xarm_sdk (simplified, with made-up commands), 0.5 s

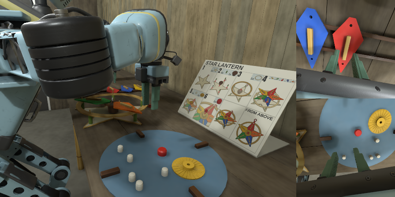R 427 -335 155, 0 -1 -100, 21 -98 1, 38. L 452 389 75, -1 0 -100, -100 -4 1, 31. Base. Camera 214 -819 338, 37 88 -30, 92 -38 3
right.set_servo_cartesian([427.0, -334.5, 155.4, 179.5, 0.1, 12.2])
right.set_gripper_position(294)
left.set_servo_cartesian([452.4, 389.0, 75.3, 179.7, -0.1, -87.5])
left.set_gripper_position(238)
base.move(0.0, 0.0, 0.0)

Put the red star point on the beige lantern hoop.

right.set_servo_cartesian([427.2, -334.8, 154.6, 179.5, 0.2, 12.3])
left.set_servo_cartesian([453.5, 395.9, 69.1, 179.3, 0.3, -85.5])
base.move(-0.1, -0.1, 0.0)
